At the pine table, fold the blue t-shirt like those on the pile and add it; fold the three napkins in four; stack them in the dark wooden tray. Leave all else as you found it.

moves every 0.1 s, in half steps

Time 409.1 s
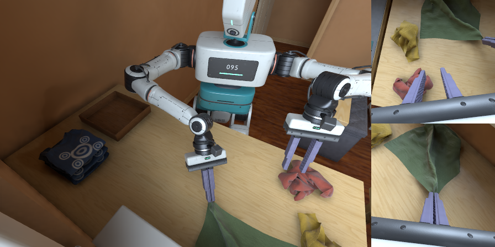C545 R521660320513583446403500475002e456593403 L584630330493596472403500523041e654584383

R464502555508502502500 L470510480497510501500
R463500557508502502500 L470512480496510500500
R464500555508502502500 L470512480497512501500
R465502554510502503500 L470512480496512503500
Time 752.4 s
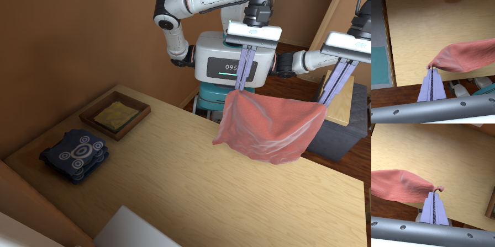C545 R542583372492598481406500535002e486544422 L595583352489598482414500550002e655558398

R497500501 L496500500501502498500 B500500446
R497500501 B500500438
B500500436
B500500439
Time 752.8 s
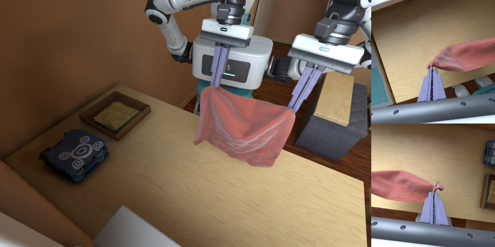C545 R521583378489598482416500554002e478544435 L569583347486598485426500568002e640558381

B500500447
L500500500499500502500 B500500460
B500500476
R503500499 L503500499
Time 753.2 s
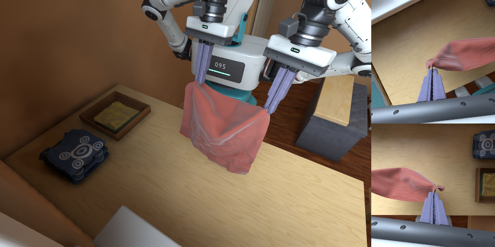C545 R512583382487598484422500562002e474544446 L556583347485598486434500575002e628558372

L504500500
hold
hold
hold
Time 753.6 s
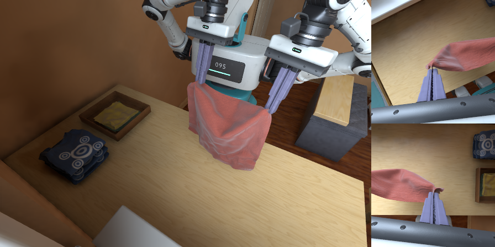C545 R512583382487598484422500562002e475544446 L557583347484598486434500575002e628558372

R496502507 L498502508
R489504517500498500500 L495504518500502500500
R480506528500496500500 L488506532500504500500
R476508537500496500500 L485508542500506500500
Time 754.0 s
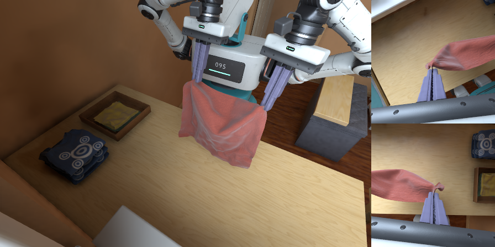C545 R509584386487598483421500561002e470544448 L555584352484598486435500576002e629558372

R473510542500496500500 L483508545500506500500
R473510542501496498500 L483510545500506500500
R472510540501496498500 L481510544500506500500
R472510540500496500500 L481510544503506499500
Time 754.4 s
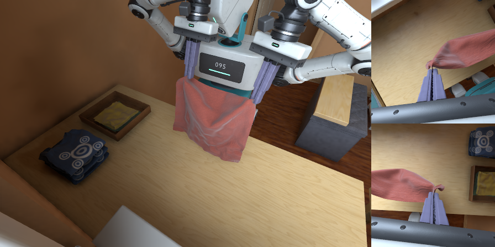C545 R503586394488598483419500558002e460545455 L551586360484598486438501579002e628557372

R473510542502496501500e465504536 L481510544503506499500e493490505
R471512541502496501500e467506537 L481512544500506500500e494488506
R471512541502496501500e465510536 L481512544500506500500e491490504
R472512540501496498500 L479512543502508501500e487492502
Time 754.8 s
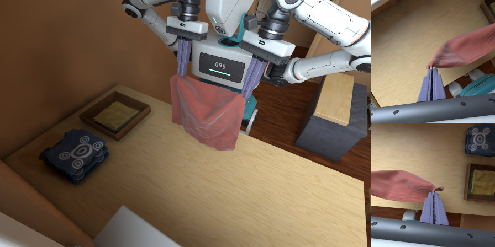C545 R496589404488598482417500555002e452547463 L546589371483598488443500582002e626555373

R472512540501496498500 L479512543502508501500
R471512541503498499500 L477512542501506498500
R469512540503498499500 L477512542501506498500
R470514539503498499500 L477514542501508498500
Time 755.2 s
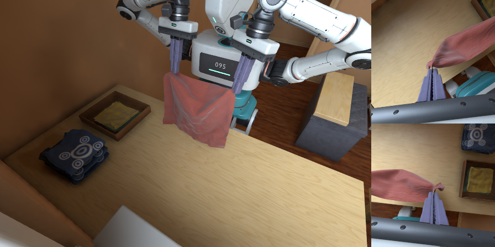C545 R489592413490598483416501554002e444551471 L541592381484598489447501585002e622553374

R472514540503498499500 L478514541503508499500
R470514539503498499500e476518537 L478514541503508499500e478488507
R470514539503498499500e477518540 L477514542501508498500
R470514539503496499500e478520536 L477514540501506498500
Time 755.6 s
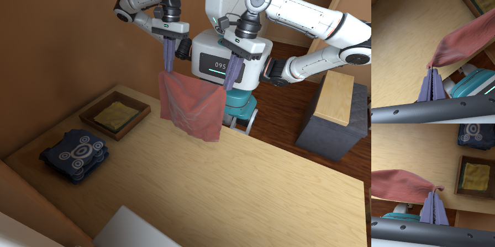C545 R483595422491598484415501552002e438555479 L536595390484598491452501588002e616550375

R474512532 L479512534503506499500
R480510525 L483510527
R485508519 L490508519500504500500
R491506513502498501500 L492504514
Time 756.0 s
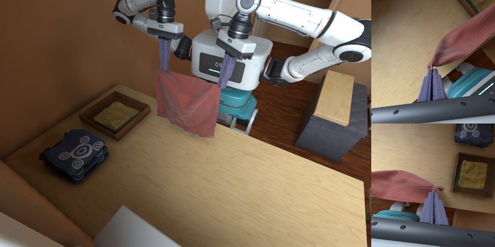C545 R479597427491598484414501551002e434559485 L533597395485598492455500589002e612548375

R494502506 L494502506
R499500502
hold
hold
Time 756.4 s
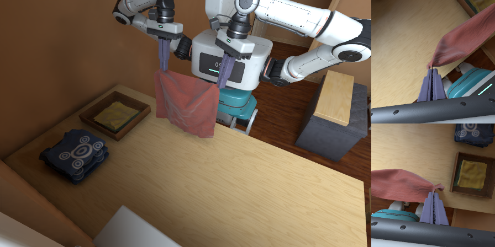C545 R478597428491598485414500550002e434560485 L532597396484598492455500589002e611548375

hold
R499508497 L499508497
R496516495 L498516495
R493528492 L496528491
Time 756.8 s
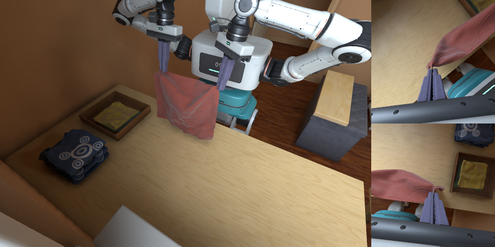C545 R478600427491598485414500550002e433561485 L532600395484598492455500589002e611549374

R490538488 L493538487
R486540484 L490540481e499512488
R485538481 L489538478
R486536479 L488534476
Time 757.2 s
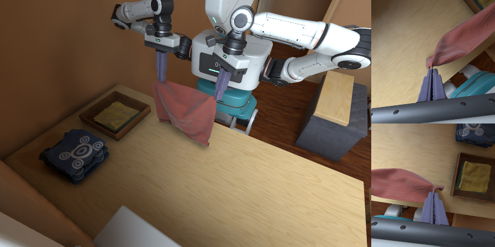C545 R475608424491598485414500550002e431565484 L530608392485598492455500589002e611552372

R485532474497500501500e495512497 L485534474499500502500
R482530470495500502500e495510497 L484530471
R480526469e494512494 L482526470498500504500
R480526469497500501500 L481526467
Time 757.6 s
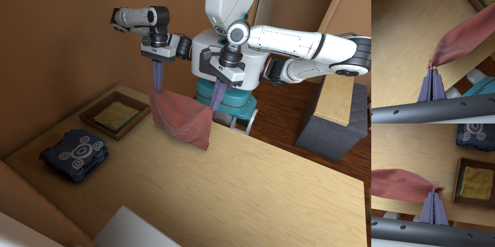C545 R471615416490598483414500550002e429568483 L526615384483598492455500590002e609555369

R481526467496500503500 L481526467499500502500
R480524469496500503500 L479524466499500502500
R478522468 L479524466498500504500
R478524468497500501500 L481524467e492510494
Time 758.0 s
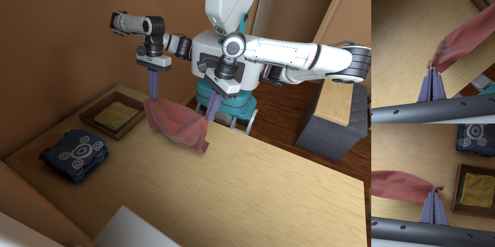C545 R466621409489598481414500550002e428571480 L522621377481598491455500589002e607559366

R481524467496500503500 L481524467499498502500e489508494
R481524467 L479522466e489510492
R479524466 L479524466499498502500
R479524466497500501500 L479524466
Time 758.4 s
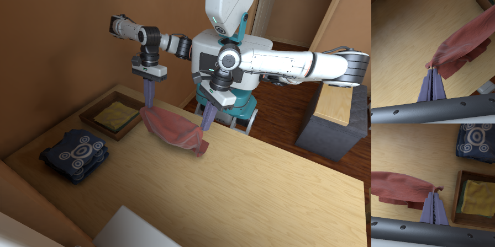C545 R462626402488597480414500550002e428573476 L517626369481598490454500589002e605562364

R479522466 L481522467499498502500
R479520466 L479522466
R479522466499500502500 L479522466499498502500
R479522466496500503500 L479522466
